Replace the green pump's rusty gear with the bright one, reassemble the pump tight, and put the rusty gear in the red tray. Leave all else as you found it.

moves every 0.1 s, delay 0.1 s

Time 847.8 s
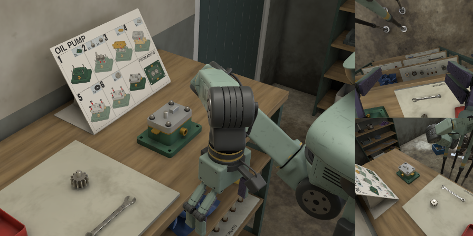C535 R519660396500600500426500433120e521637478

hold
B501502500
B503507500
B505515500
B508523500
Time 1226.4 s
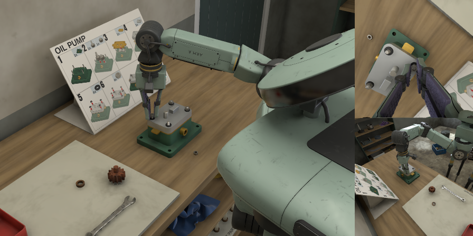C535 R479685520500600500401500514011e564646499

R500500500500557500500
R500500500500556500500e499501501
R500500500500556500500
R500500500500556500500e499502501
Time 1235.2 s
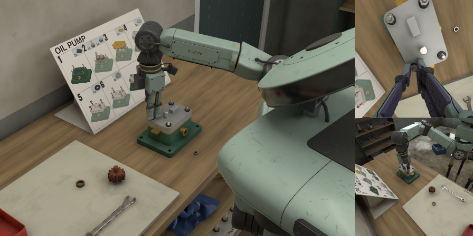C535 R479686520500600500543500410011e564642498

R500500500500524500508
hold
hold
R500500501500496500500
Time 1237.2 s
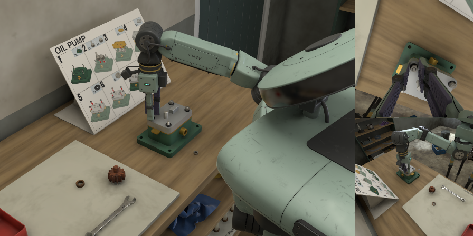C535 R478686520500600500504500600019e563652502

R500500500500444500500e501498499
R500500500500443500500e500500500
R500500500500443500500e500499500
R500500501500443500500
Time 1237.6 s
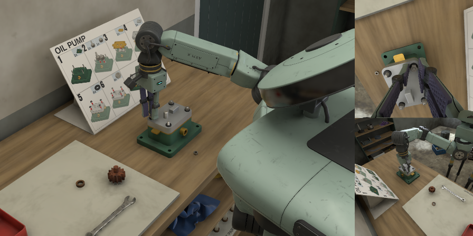C535 R479686520500600500429500570019e563652502

R501500500500444500500e501498499
R500500500500444500500
R500500500500444500500e500498499
R499500501500444500500e500498499
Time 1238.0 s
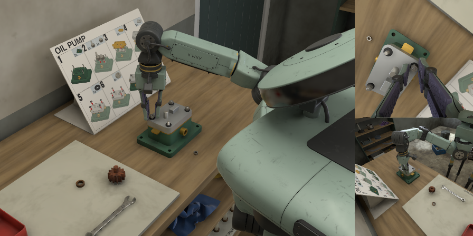C535 R479685520500600500400500495019e563653502

R500500501500452500500
R500500500500462500500
R500500500500479500500
hold
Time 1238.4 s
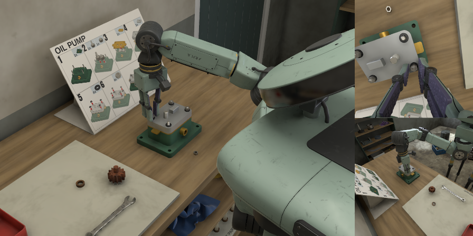C535 R479686520500600500423500437019e562654503

hold
hold
R500501500500499500500
R500501500500498500481
R500501500500498500500
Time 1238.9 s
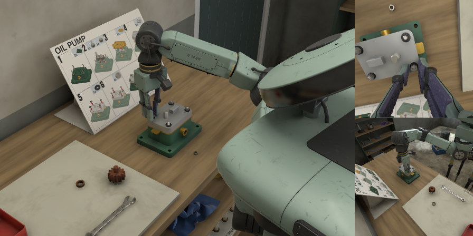C535 R479686520500600500424500434019e562655503

hold
hold
hold
hold
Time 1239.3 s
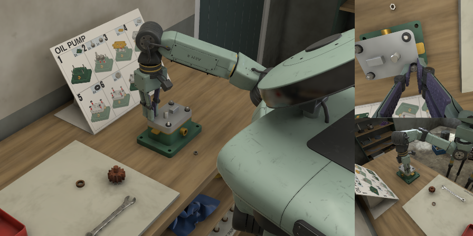C535 R479686520500600500426500433013e562655503

R500500500500504500500
R500500500500523500500
R500500500500544500500
R500500500500555500500e505481492
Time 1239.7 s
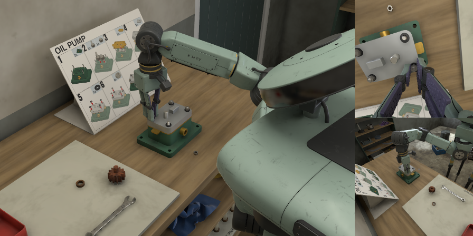C535 R479686520500600500417500444012e562654503

R500500500500556500500
R500500500501556500500
R500500500501557500500
R500500500500556500500e501493496
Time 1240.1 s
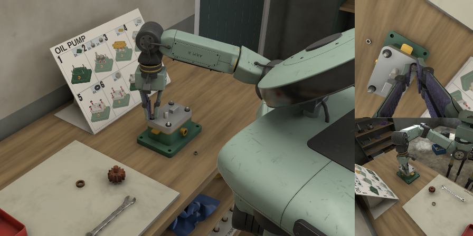C535 R479686520500600500403500522011e564646499

R499500500500557500500e500496498
R499500500500558500500e499502501
R499500500500557500500
R499500500500557500500e500502501
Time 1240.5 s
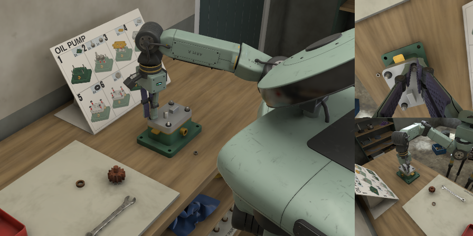C535 R479686520500600500450500587011e564644498

R499500500500557500500e500500500
R499500500500558500500e499503502
R499500500500557500500e500498499
R499500500500556500500e500501501
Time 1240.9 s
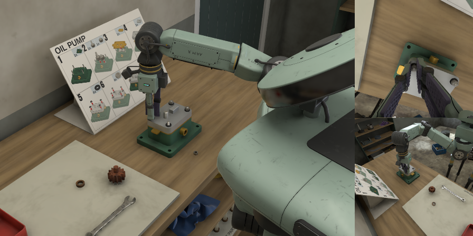C535 R479686520500600500532500595011e564644498

R500500500500557500500e500498499
R500500500500558500500e499502501
R500500501500557500500e498499500
R500500500500558500500e499501501
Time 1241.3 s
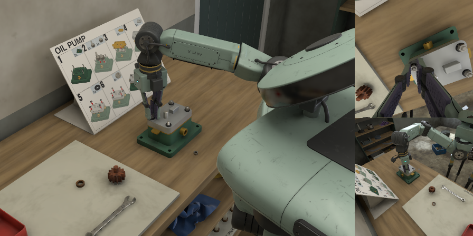C535 R479686520500600500591500541011e564644498

R500500500500557500500e500498499
R500500500500557500500e499502501
R500500500500556500500e499497499
R500500500500558500500e499501501
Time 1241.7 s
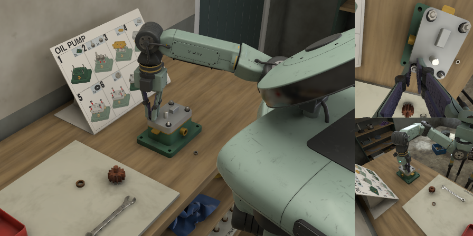C535 R479686520500600500591500460011e564644498

R500500500500556500500e499499500
R500500500500549500500
R500500500500538500510
R500500500500522500508
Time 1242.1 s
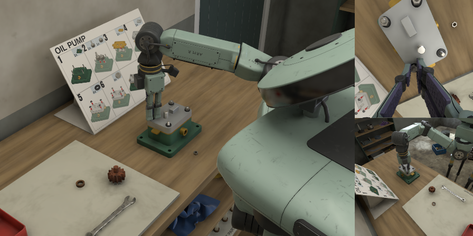C535 R479686520500600500535500406011e565642498

R500500500500508500500
R500500500
R500500500500496500500
R500500500500477500500
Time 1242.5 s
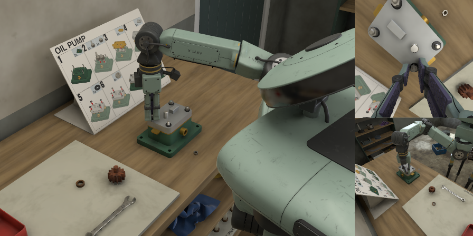C535 R478686520500600500516500401019e564640496

R500500500500456500500
R500500501500444500500
R500500500500444500500e496521511
R499500500500443500500
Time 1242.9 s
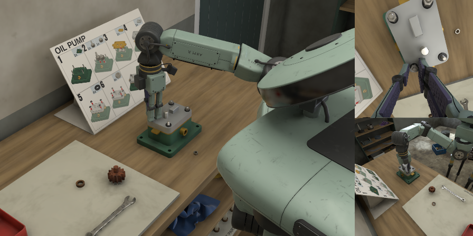C535 R479686520500600500564500423019e564645499

R499501500500443500500
R500500500500442500500
R500500499500444500500e499502501
R500500499501444500500
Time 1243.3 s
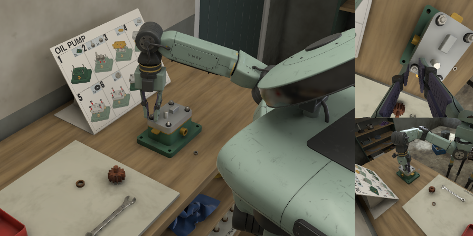C535 R478686520500600499600500496019e563653503

R500500500501443500500e501496498
R500501500500443500500
R501500500500443500500e500497499
R500500500500443500500e501498499
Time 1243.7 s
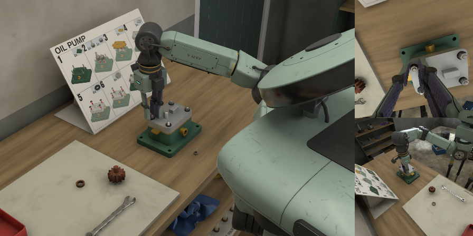C535 R478686520500600500570500571019e563653503

R500500500500442500500e500500500
R500500500500444500500e500499500
R500500500500444500500
R501500500500443500500e501498499
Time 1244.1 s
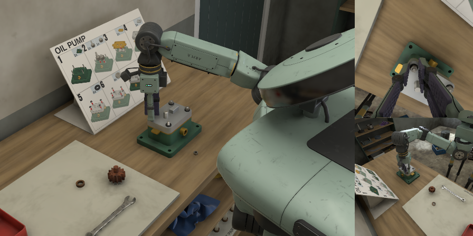C535 R478686520500600500494500600019e563652502

R500500500500443500500
R501499500500442500500e501498499
R500500500500443500500e501498499
R500500500500443500500e500500500
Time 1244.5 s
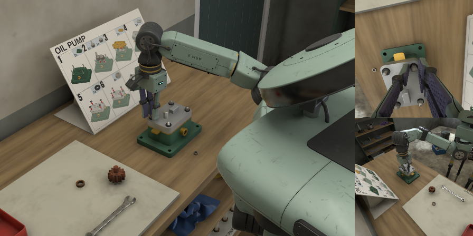C535 R479686520500600500422500563019e563653502

R500500500500443500500e500500500
R500500501500443500500e499502501
R500500501500445500500e501498499
R500500500500453500500e500497499
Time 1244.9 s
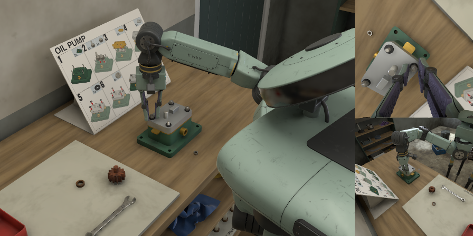C535 R479686520500600500401500484019e563653503

R500500500500463500500
R500500500500479500500
hold
hold
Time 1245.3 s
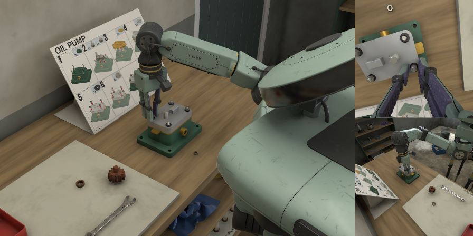C535 R479686520500600500423500436019e563653503

hold
R500500500500499500500
R500500500500498500481
hold
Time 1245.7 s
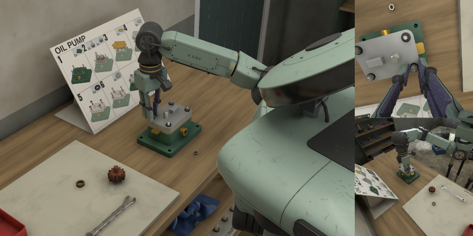C535 R479686520500600500425500434019e563653503

hold
hold
hold
hold
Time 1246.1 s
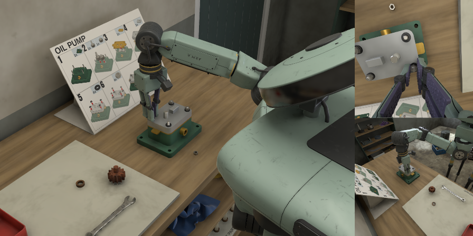C535 R479686520500600500425500434013e563653503

hold
hold
R500499500500504500500
R500499500500523500500
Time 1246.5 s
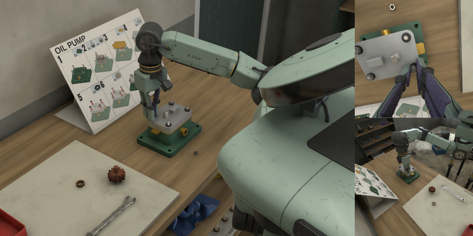C535 R479686520500600500425500434011e563653503

R500499500500543500500
R500499500500554500500
R500499500500555500500e504481491
R500499500501557500500
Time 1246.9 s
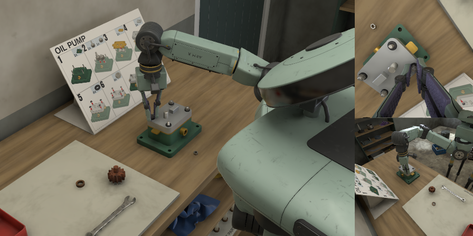C535 R479686520500600500400500490011e564650501

R499499500501556500500e501488494
R499499500500556500500e500496498
R499499500500555500500e500500500
R499499500500556500500e500500500
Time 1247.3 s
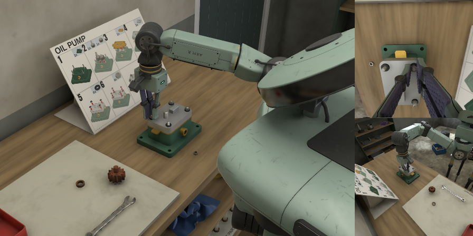C535 R479686520500600500426500567011e564644498

R499499500500556500500
R499499500500556500500e500498499
R499499500501557500500e500500500
R499499500501556500500e499502501
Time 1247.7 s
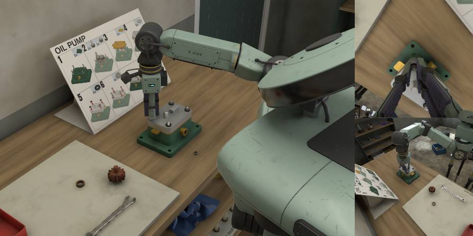C535 R479686520500600500498500600011e564643498

R499499500500556500500e499498499
R499499500500555500500e498501501
R499500500500557500500e500499500
R499500500500555500500e500501501
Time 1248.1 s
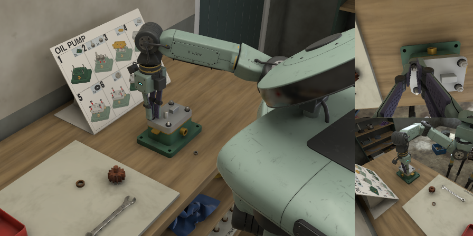C535 R479686520500600500572500569011e564644498

R500500500500556500500e500499499
R500500501500555500500e499501500
R500500501500556500500e499499500
R500500500500557500500e499501501
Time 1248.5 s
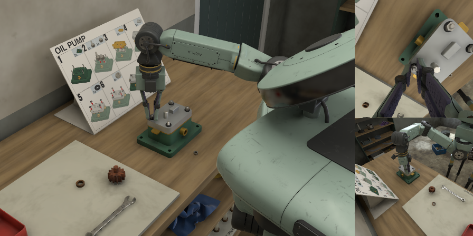C535 R478686520500600500600500495011e564643498

R500500500500555500500e499498499
R500500500500542500500e499503502
R500500500500529500500e499505503
R500499500500515500500
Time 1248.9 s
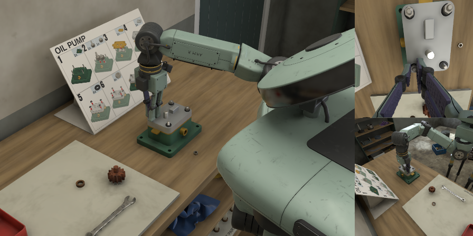C535 R479686520500600500574500433011e564644498

hold
hold
R499500500500501500510
hold
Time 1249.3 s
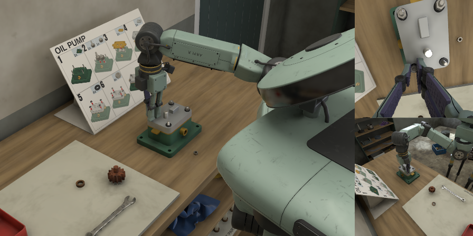C535 R479686520500600500568500427011e564645499

hold
R500500500
hold
hold
R500492500500500500504
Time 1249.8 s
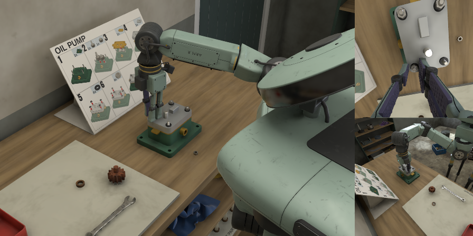C535 R478686520500600500568500427021e564644499

R502485499500497500500
R511484494500478500500
R522487490500458500500
R529493487500448500500e523518502
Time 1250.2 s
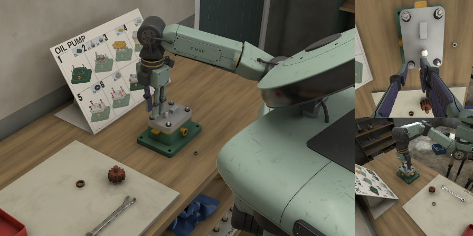C535 R481681518500600500582500443025e565643498

R531497486500445499500e526519501
R532500486500445499500e528511495
R533500485499445499500e532500487
R533500484499446499500e533496483
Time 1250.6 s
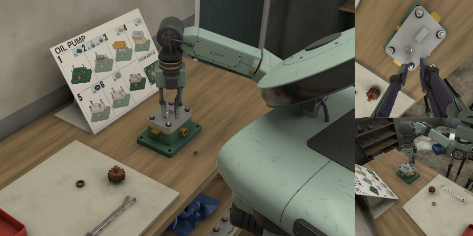C535 R495680513500600501598500519025e576650497

R532501484499444500500e532499483
R529507486499445500500e529506486
R527514488500445500500e528507485
R520523491500445499500e523506487
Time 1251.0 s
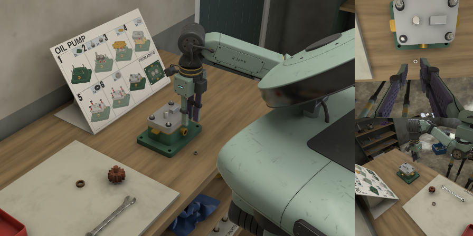C535 R508681506499600500554500584025e590650490

R512530494500445499500e517507491
R505535498499445499500e511515499
R502535499499447500500e508514500
R500531500500458500500e506513501
